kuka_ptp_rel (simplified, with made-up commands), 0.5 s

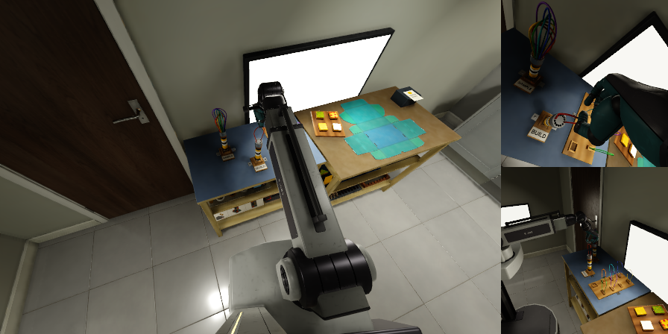R joints -6 97 55 0 -69 -5, 653 78 279, -14 -6 -99, 97 17 -15, 0, tips 17 34 104, 18 62 104, 6 36 86, -9 31 78, -18 32 70. Torso joints 705. Base. Camera 24 166 892, 55 -4 -84, -8 -100 0

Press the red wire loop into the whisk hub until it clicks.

PTP_REL {A1 0.07, A2 -1.66, A3 -1.3, A4 0.04, A5 1.64, A6 -0.08}
GRIP(0.6)
